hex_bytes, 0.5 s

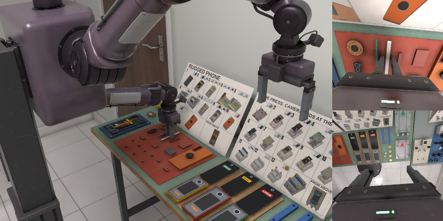R 254 386 722, 0 100 0, 57 0 -82, 110. L -29 817 1313, 0 100 0, 57 0 -82, 20. Base. Camera 838, -3 47 88, 100 6 0

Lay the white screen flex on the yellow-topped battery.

8008008008008008000008068007C28077F9800F1F800800800
